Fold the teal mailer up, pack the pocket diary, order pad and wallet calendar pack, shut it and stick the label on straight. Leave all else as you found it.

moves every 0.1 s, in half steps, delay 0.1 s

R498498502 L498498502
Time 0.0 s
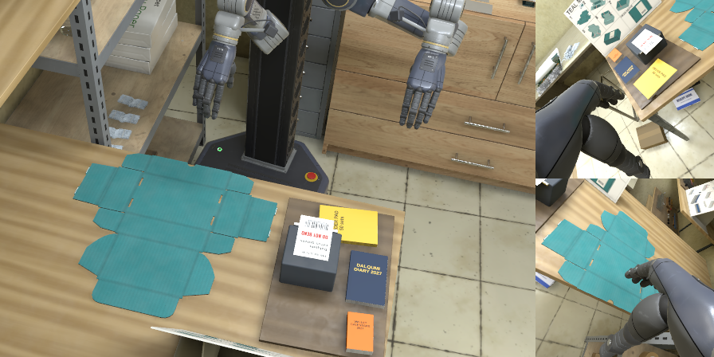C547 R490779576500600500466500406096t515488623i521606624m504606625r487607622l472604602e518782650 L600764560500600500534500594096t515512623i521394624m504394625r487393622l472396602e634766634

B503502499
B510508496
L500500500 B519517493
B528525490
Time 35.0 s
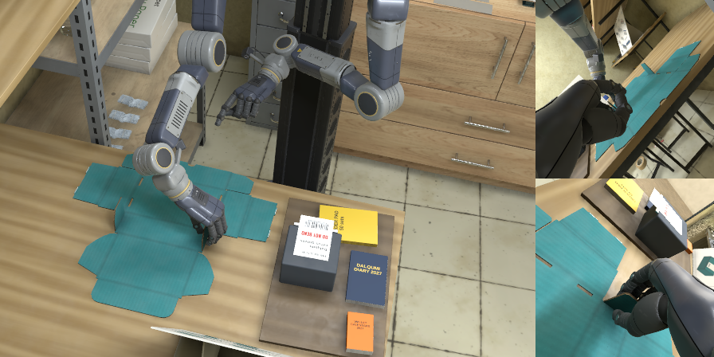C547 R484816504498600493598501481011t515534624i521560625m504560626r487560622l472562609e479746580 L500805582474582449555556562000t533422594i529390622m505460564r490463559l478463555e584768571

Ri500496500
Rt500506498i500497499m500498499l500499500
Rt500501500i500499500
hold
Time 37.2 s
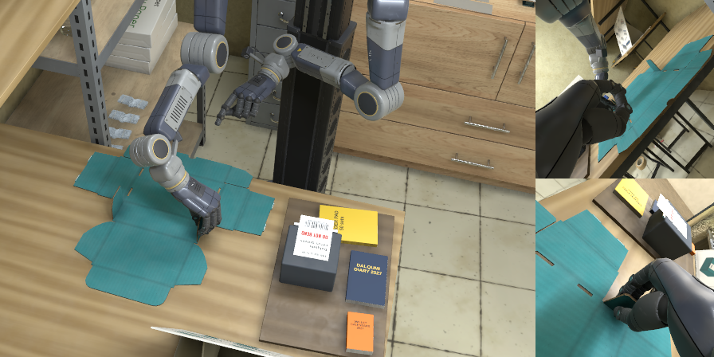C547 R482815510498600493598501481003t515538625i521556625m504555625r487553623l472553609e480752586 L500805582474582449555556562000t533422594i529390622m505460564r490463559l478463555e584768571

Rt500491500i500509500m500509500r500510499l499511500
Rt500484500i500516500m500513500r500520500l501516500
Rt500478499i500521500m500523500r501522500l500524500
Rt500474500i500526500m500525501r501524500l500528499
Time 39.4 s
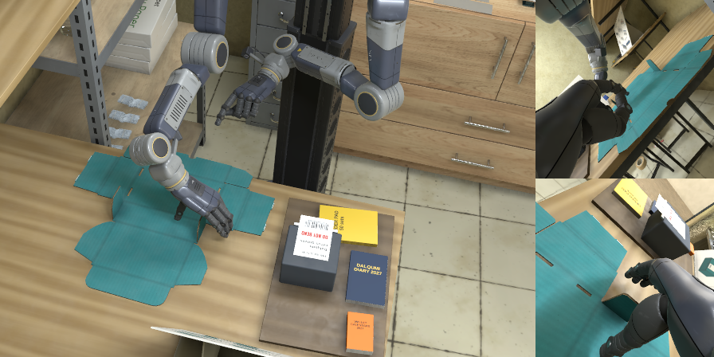C547 R482813510498600493598501481096t515488623i521605624m504606625r488606621l472604602e480752586 L500805582474582449555556562000t533422594i529390622m505460564r490463559l478463555e584768571

R501450506
R494446513
R483444522
R476454529500502498500
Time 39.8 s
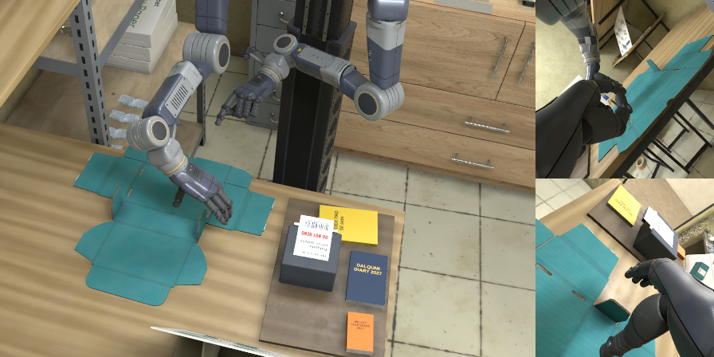C547 R480801513498600493598501481096t515488623i521605624m504606625r488607621l472604602e481754589 L500805582474582449555556562000t533422594i529390622m505460564r490463559l478463555e584768571

R475474527502506498500e504510512
R477488523502508500500
R481496521502510500500
R480500519502510500500
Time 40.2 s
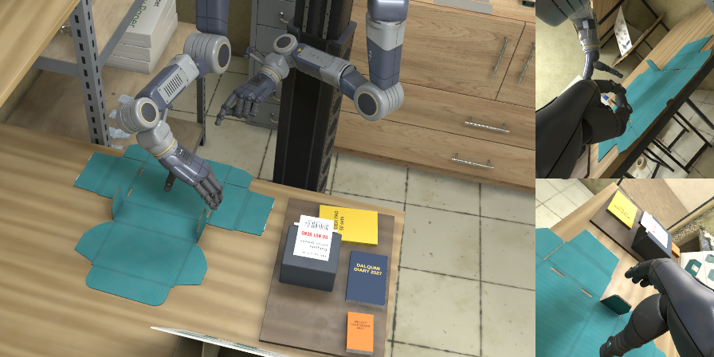C547 R475798518499600494597500475096t515488623i521605624m504606625r488607621l472604602e481757592 L500805582474582449555556562000t533422594i529390622m505460564r490463559l478463555e584768571

R480504517502510500500
R478504517502510498500
R478504517502510498500
R480504519502510500500
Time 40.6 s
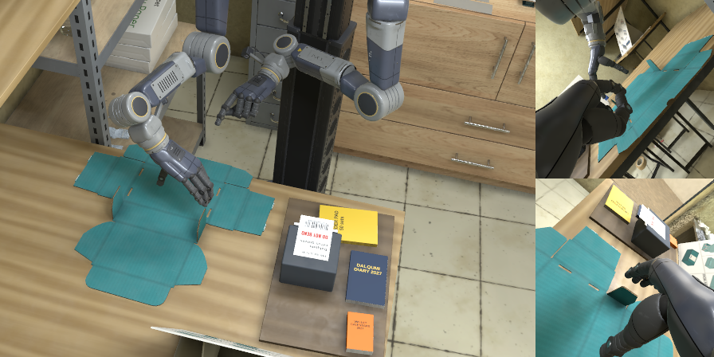C547 R470799522500600495595499467096t515488623i521605624m504606625r488607621l472604602e480758594 L500805582474582449555556562000t533422594i529390622m505460564r490463559l478463555e584768571

R480504519502510500500
R480504517500512500500
R480504517502512500500
R480504517502510500500
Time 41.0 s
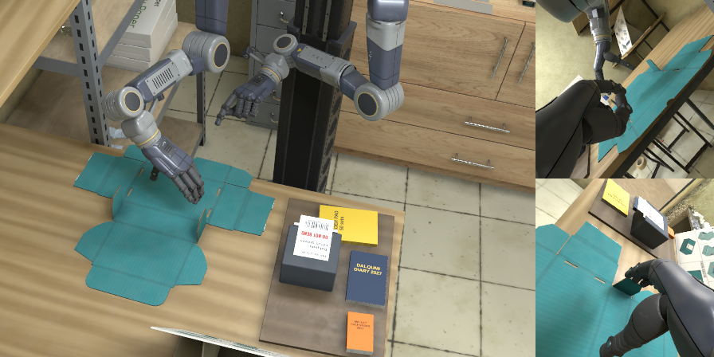C547 R465800525499600496591499459096t515488623i521605624m504606625r488607621l472604602e480760597 L500805582474582449555556562000t533422594i529390622m505460564r490463559l478463555e584768571

R480504517502510500500
R480504519502510500500
R480504519500510500500
R480504517500510500500
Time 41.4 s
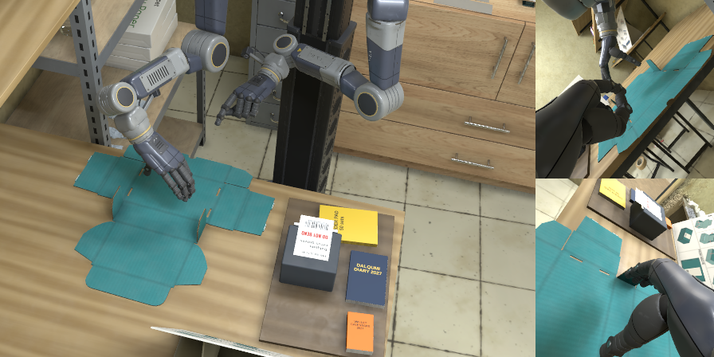C547 R461801529500600497588499452096t515488623i521605624m504606625r488607621l472604602e480761600 L500805582474582449555556562000t533422594i529390622m505460564r490463559l478463555e584768571

R480504517502510500500
R480506517502512500500
R480506517502512500500
R482506516502510500500
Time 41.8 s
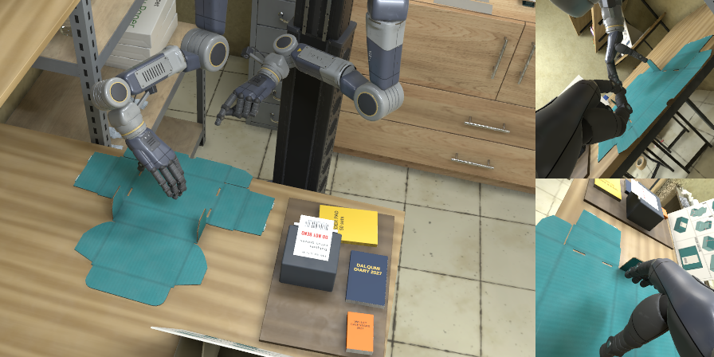C547 R456802532500600499583499445096t515488623i521605624m504606625r488607621l472604602e479762602 L500805582474582449555556562000t533422594i529390622m505460564r490463559l478463555e584768571

R482508516502508500500
R484516514500508500500
R486526514500508500500
R489546511500506500500
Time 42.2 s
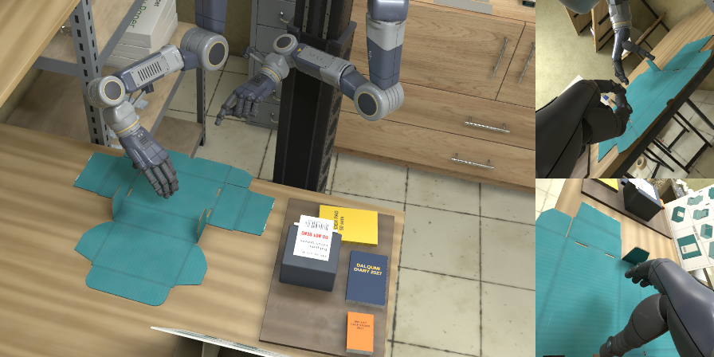C547 R452806536500600499580499440096t515488623i521605624m504606625r488607621l472604602e479763604 L500805582474582449555556562000t533422594i529390622m505460564r490463559l478463555e584768571

R495568507500504500500
R498566502
R500548502
R502532502
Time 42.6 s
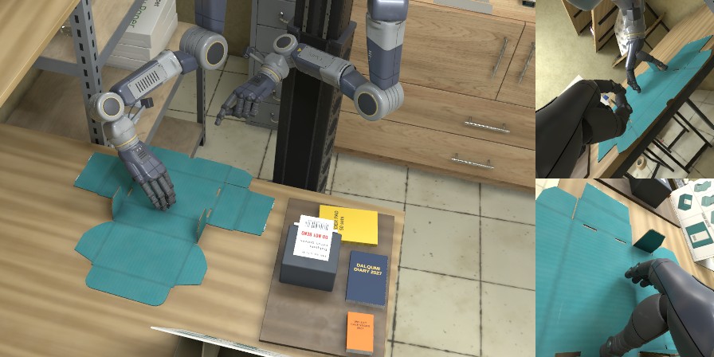C547 R451820536501600500579499438096t515488623i521605624m504606625r488607621l472604602e478764605 L500805582474582449555556562000t533422594i529390622m505460564r490463559l478463555e584768571

R502524502
R502526504
Rm499501502
hold
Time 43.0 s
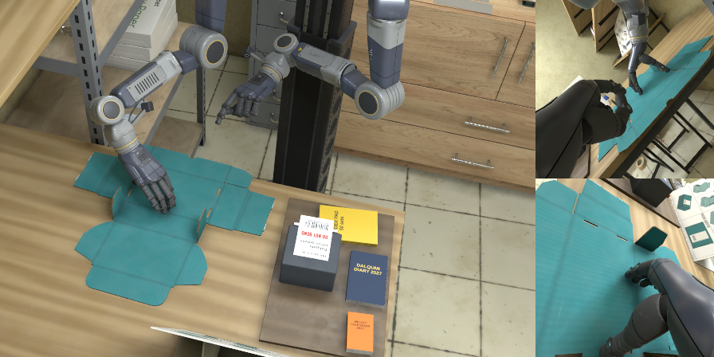C547 R451820536501600497578497438096t515487623i521605624m505605624r488607621l472604602e478763605 L500805583474582449555556562000t533422594i529390622m505460564r490463559l478463555e584768571

hold
Rm498502502
L500500498
Rt500502500
Rm497503502
hold
